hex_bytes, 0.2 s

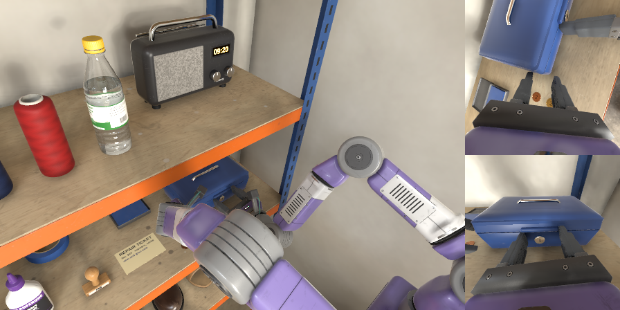R 23 709 665, -61 18 77, 75 -18 64, 64. L -96 712 582, 2 75 66, 67 48 -57, 39. Camera 1606, 4 63 78, 100 -6 0

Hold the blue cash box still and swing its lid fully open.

83C80B7F2800800800546800800800800800800988
